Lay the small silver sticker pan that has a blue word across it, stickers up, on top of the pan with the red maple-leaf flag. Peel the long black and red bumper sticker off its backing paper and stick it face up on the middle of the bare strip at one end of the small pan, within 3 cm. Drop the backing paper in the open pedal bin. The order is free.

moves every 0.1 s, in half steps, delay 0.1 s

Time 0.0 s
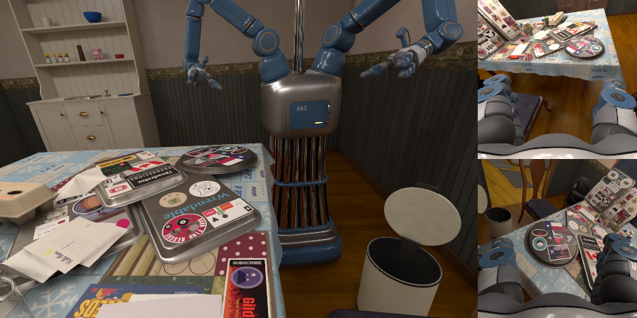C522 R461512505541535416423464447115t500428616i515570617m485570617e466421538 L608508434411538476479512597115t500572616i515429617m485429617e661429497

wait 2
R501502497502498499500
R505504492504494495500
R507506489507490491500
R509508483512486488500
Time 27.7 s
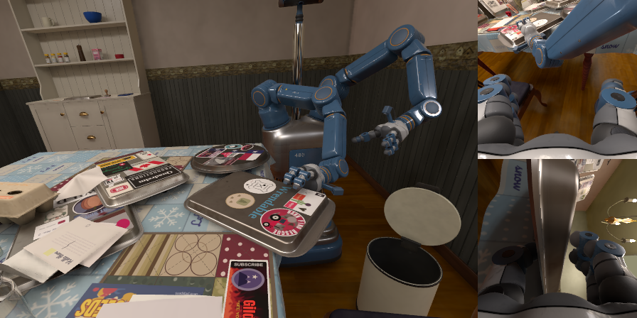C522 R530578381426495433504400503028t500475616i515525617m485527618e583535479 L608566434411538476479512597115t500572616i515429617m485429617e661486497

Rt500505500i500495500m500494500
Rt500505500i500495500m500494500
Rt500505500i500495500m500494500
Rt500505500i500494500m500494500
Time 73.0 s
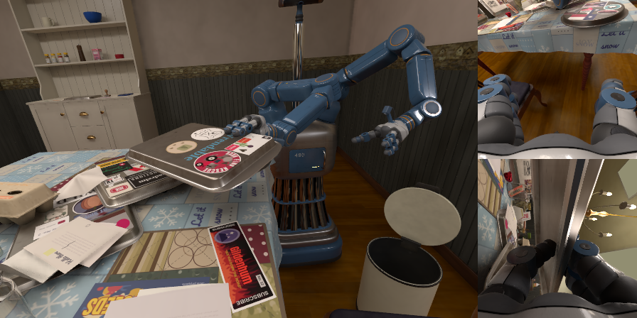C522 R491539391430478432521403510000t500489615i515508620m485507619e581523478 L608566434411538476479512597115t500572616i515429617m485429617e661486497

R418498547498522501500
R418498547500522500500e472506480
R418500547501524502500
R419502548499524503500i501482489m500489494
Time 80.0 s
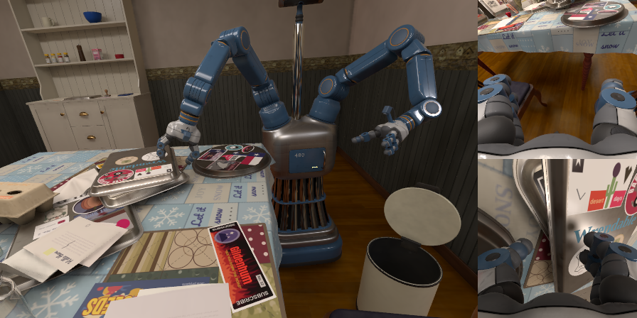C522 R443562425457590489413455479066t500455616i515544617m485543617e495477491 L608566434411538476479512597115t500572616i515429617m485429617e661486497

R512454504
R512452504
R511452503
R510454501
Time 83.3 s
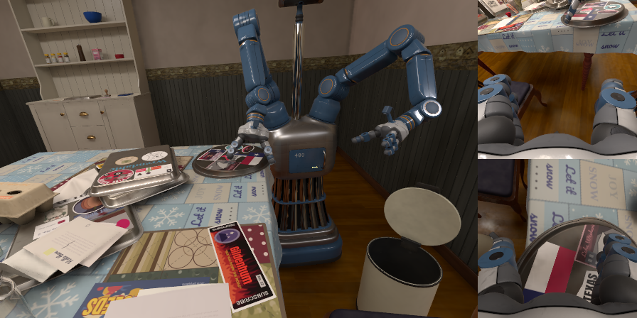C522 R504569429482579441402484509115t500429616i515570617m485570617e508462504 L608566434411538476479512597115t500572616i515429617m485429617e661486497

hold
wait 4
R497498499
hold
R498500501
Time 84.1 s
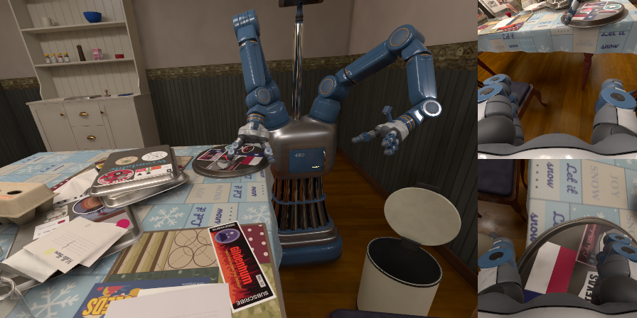C522 R504570429482579441402484509115t500429616i515570617m485570617e508462503 L608566434411538476479512597115t500572616i515429617m485429617e661486497

hold
hold
R501504502
R501508502
R500510500
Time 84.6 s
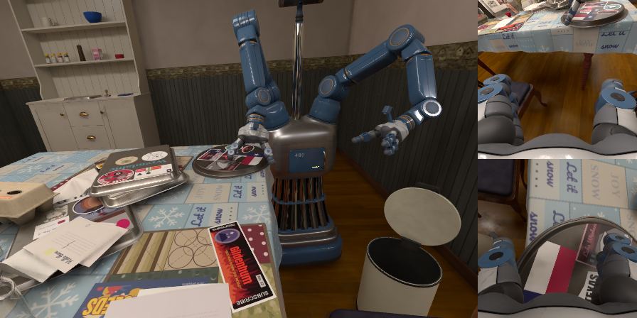C522 R504570429482579441402484509115t500429616i515570617m485570617e507462503 L608566434411538476479512597115t500572616i515429617m485429617e661486497

R500510500
R500510500
R500510500
R500508500
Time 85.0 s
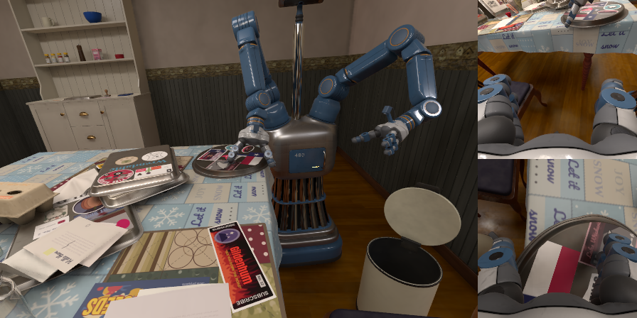C522 R504573429482579441402484509115t500429616i515570617m485570617e507464501 L608566434411538476479512597115t500572616i515429617m485429617e661486497

hold
Rm498499501
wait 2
R498502501m497498502
R497504502
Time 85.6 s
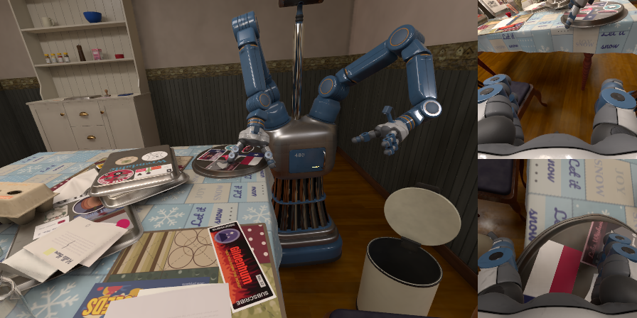C522 R504573429482579441402484509115t500429616i515570617m486572617e507464500 L608566434411538476479512597115t500572616i515429617m485429617e661486497

R489506502m497497502
R479504501m496496502
R469504500
R460504499m495495502
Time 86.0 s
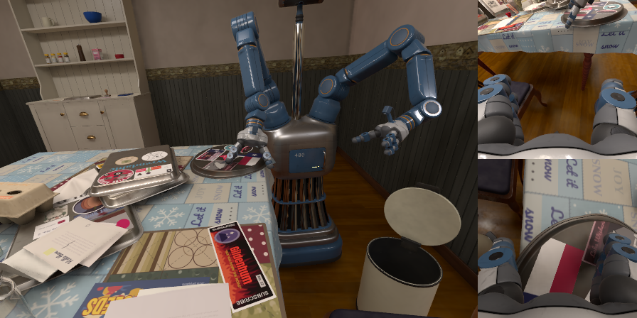C522 R502574429481579441402483509115t500429616i515570617m487573617e506464501 L608565434411538476479512597115t500572616i515429617m485429617e661486497

R458504500m495495501
R455504499m494496500
R455504499
R458504500m493499500
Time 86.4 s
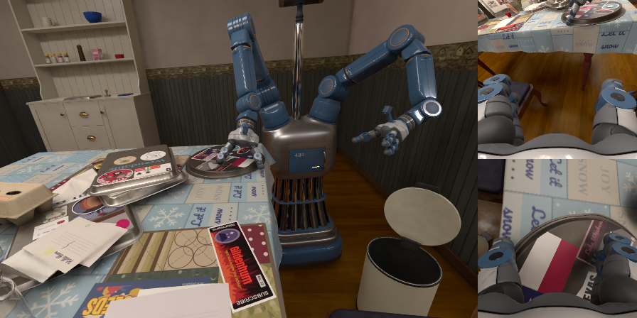C522 R493573429481578441402483509115t500429616i515570617m487569618e502465502 L608565434411538476479512597115t500572616i515429617m485429617e661486497

R467506499
R477504500m494498501
R487494501
R493484500500500496500
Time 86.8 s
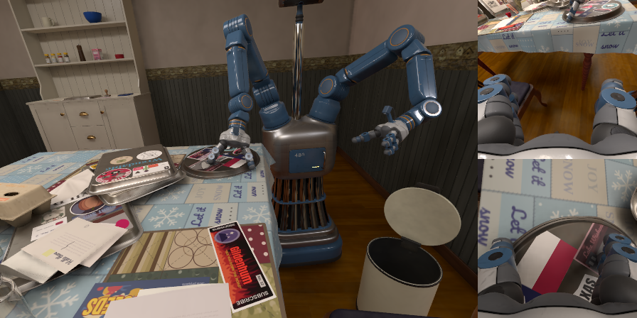C522 R487573429481578441402483509115t500428616i515570617m484571616e499466503 L608565434411538476479512597115t500572616i515429617m485429617e661486497

R499468498
R500458500m501499501
R500464500m504501500
R500476500
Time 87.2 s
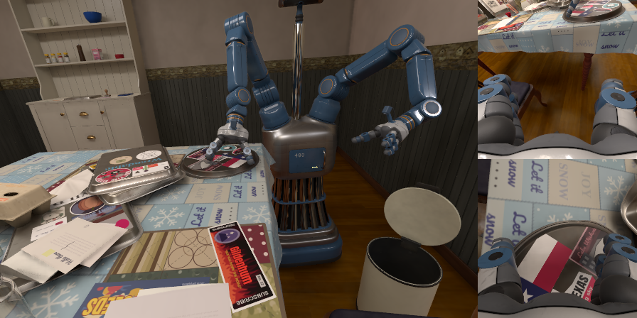C522 R486567429482579441402484509115t500428616i515570617m480569618e501463507 L608565434411538476479512597115t500572616i515429617m485429617e661486497

R500488500m503501500
hold
R500498500m501501500
hold
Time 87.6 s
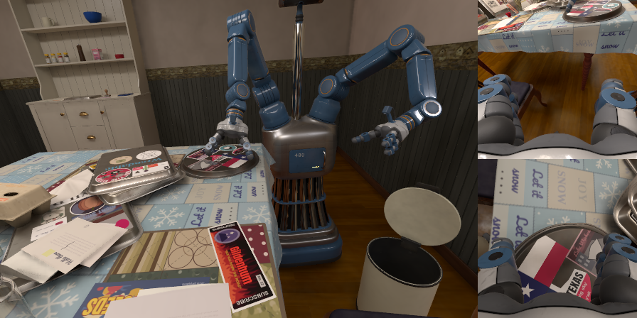C522 R486564429482579441402485509115t500428616i515570617m484570618e503461509 L608566434411538476479512597115t500572616i515429617m485429617e661486497

hold
hold
hold
R498496485497500499500t500504500i500494500m500494500
R498490469t500511500i500489500m500488500
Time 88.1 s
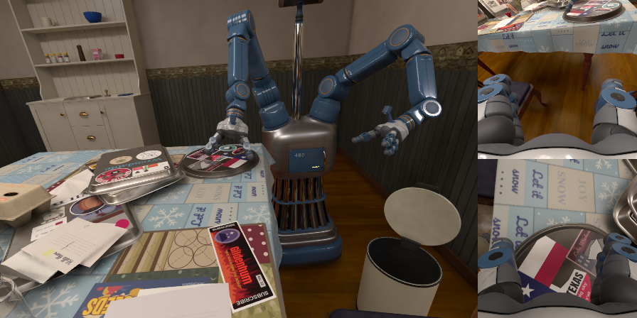C522 R486564429482579441402485509115t500428616i515570617m485571617e503461509 L608566434411538476479512597115t500572616i515429617m485429617e661486497

R496486451495500499500t500512500i500488500
R498482438492500498500t500511499i500490499m500490499
R494482436491500496500t500510499i500490499m500490499
R499480436491498496500t500511500i500489500m500489500
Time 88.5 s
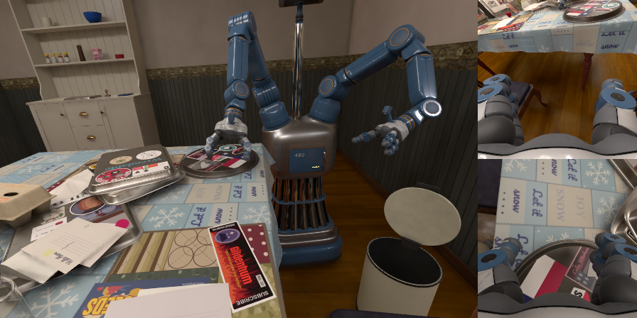C522 R485562420483577438401486510098t500439616i515559618m485560618e504463504 L608566434411538476479512597115t500572616i515429617m485429617e661486497

R496480435490500499500t500512500i500488500m500489500
R498480434490500499500t500512500i500488500m500488500
R496482435492500498500t500512500i500488500m500488500
R497482437491500496500t500512500i500488500m500488500
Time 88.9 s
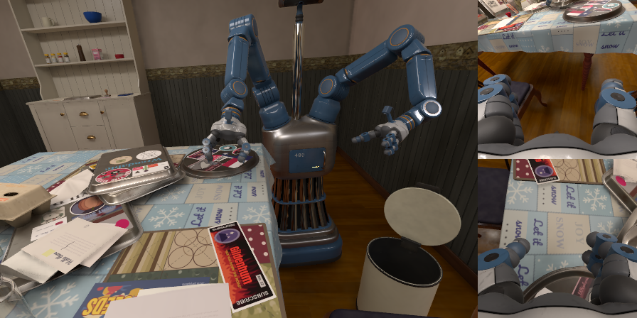C522 R484557403485572433401489510070t500453616i515545617m485546618e505467497 L608566434411538476479512597115t500572616i515429617m485429617e661486497

R497486437489500497500t500512500i500488500m500488500
R496492435490500499500t500507500i500494500m500493500
R496498435492500498500t500506499i500495499m500495499
R497502437491498496500t500502500i500498500m500498500
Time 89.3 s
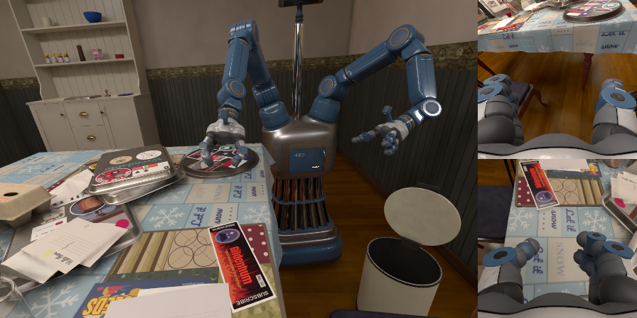C522 R483555389486568428401491511046t500465616i515534618m485534618e505473490 L608565434411538476479512597115t500572616i515429617m485429617e661486497

R497508437491498496500t500502499m500498499
R494514436492500498500t500508497i500493498m500493498
R498518434492500498500t500502500i500498500m500498500
R499518436491498496500t500502500i500498500m500498500
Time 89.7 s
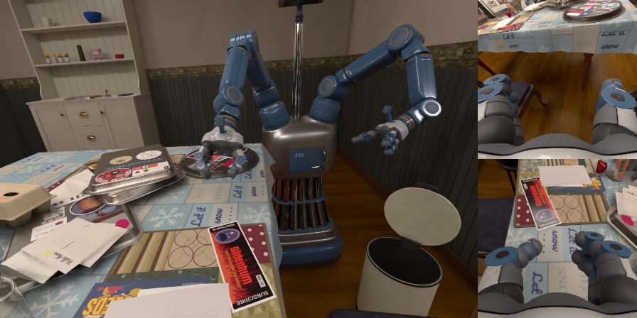C522 R482557374488564424401495511039t500469615i515531617m485531617e505483481 L608565434411538476479512597115t500572616i515429617m485429617e661486497

R497518437491498496500t500506499i500495499m500495499
R494518436490500499500t500500501i499500500m500500501
R496518435492500498500t500504499i500496499m500497499
R495518438491500496500t500496501i500501501m500501501
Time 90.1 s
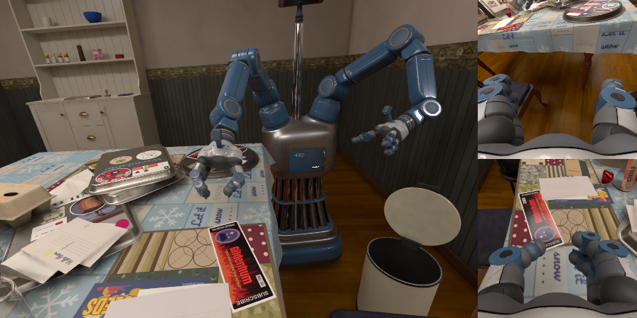C522 R482561360490559420401497510031t500474615i515527616m485527616e505498472 L608565434411538476479512597115t500572616i515429617m485429617e661486497

R496514451492498498500
R497510467495498499500i500502501
R500502484
hold
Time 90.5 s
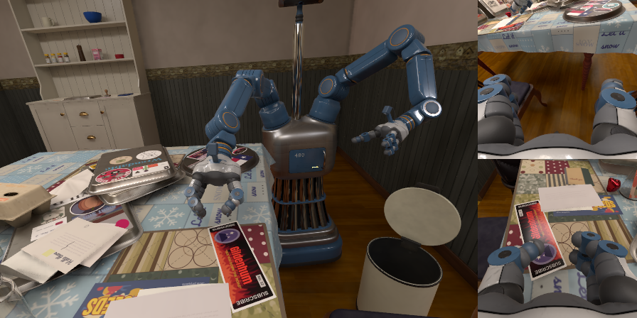C522 R481564348492555417400500509035t500471615i515528617m485528617e507515465 L608566434411538476479512597115t500572616i515429617m485429617e661486497

hold
hold
R499506498
R498512497500502500500
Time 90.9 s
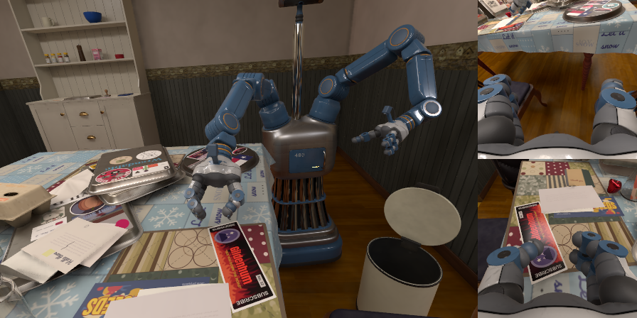C522 R481564348492555417400500509036t500470616i515528617m485528617e507516465 L608566434411538476479512597115t500572616i515429617m485429617e661486497

R498520497500504500500
R500524496
R498526497498502501500
R497524499
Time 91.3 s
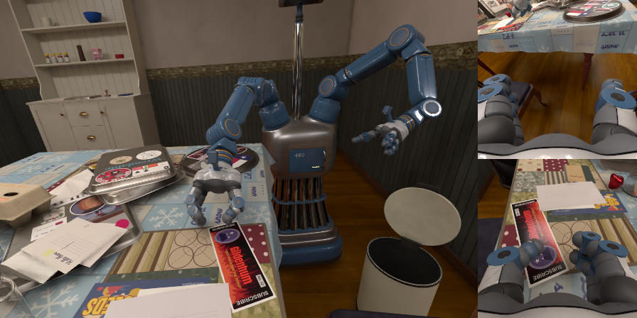C522 R481569347491555417401500511036t500470616i515528617m485528617e508520464 L608566434411538476479512597115t500572616i515429617m485429617e661486497

R498520501
R500514500
hold
hold
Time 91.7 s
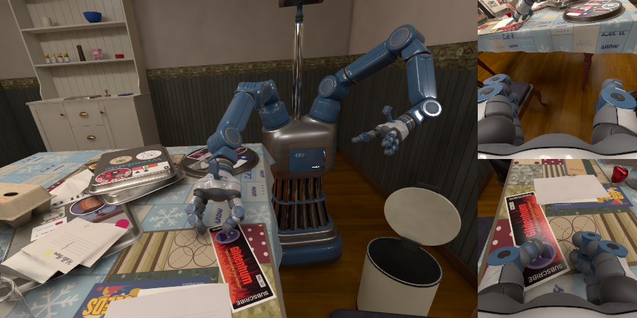C522 R480573347490554417401500512036t500470616i515528617m485528617e508524464 L608566434411538476479512597115t500572616i515429617m485429617e661486497

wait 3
R500502500
hold
R508504502m498500500
R516504504
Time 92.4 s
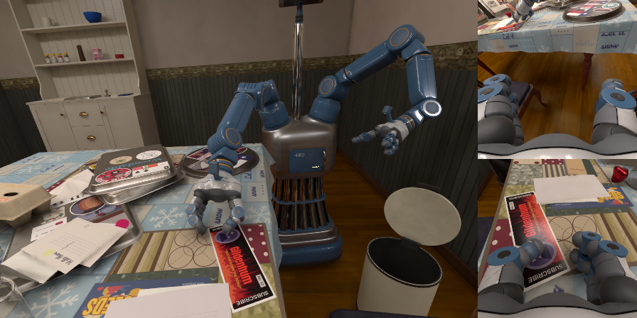C522 R480574347490554417401499512036t500470616i515528617m486528617e508524463 L608566434411538476479512597115t500572616i515429617m485429617e661486497

R525502503
R533502504m496500500
R535504504
R534504506m495499500
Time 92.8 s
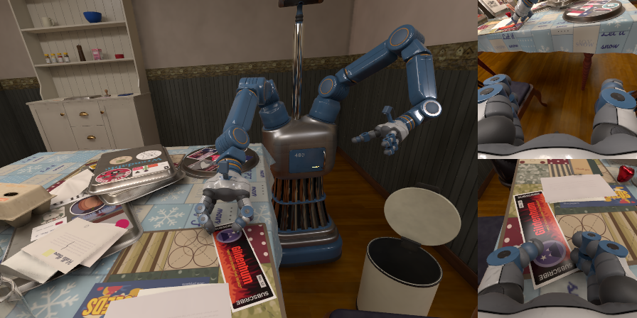C522 R486574347490554416401499512037t500470616i515528617m487530618e509520464 L608565434411538476479512597115t500572616i515429617m485429617e661486497

R526504505
R519504505m494498499
R513504502m494497499
Rm493497499
